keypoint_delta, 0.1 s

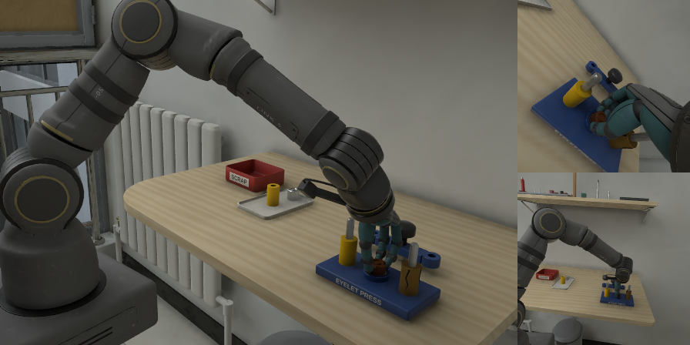R 189 362 664, 0 100 0, 74 0 68, 19, tips 13 22 104, 18 53 105, 3 55 105. Base. Camera 1255, 1 32 95, 100 -2 0

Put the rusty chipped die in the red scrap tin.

R500484500511501509489501490t501515496i499491497m500494498 B500500500
